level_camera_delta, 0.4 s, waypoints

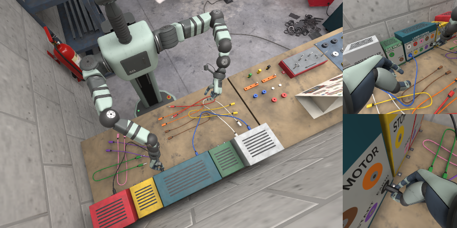R -142 1027 30, 57 73 -37, -82 47 -34, 3, tips 12 28 104, 13 50 105, 5 38 53, -8 36 47. L 140 840 414, -55 81 -20, -33 1 94, 12, tips 13 -22 104, 13 -57 105, 6 -36 62, -8 -34 55. Base. Camera 1092, -7 93 35, 100 8 0

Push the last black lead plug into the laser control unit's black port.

R506498491500499500497t506532483i507467480m500500500r500498501 L500500499500500500501t500501500i500500500m500500500r500500500 B500500500
